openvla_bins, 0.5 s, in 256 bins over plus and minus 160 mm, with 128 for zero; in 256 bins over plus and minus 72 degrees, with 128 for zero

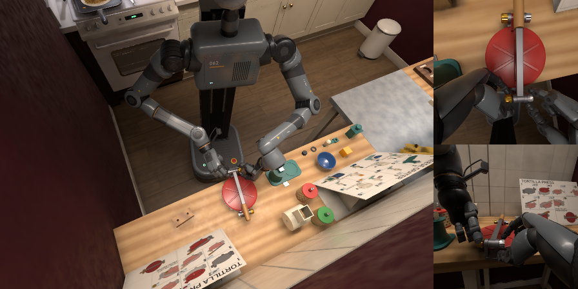R 49 128 1073, 62 56 55, 1 69 -72, 14, tips 16 25 123, 25 67 125, 6 43 75, -13 41 66. L 113 115 1078, -71 -18 68, -34 -76 -55, 14, tips 16 -25 124, 25 -67 125, 6 -44 75, -13 -40 66. Base. Camera 1070, 4 -45 -89

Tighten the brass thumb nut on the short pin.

128 128 128 128 128 128 37 128 128 128 128 128 128 128 128 128 128 128 128 127 129 128 128 128 128 37 128 128 128 128 128 128 128 128 128 128 128 128 128 128 128
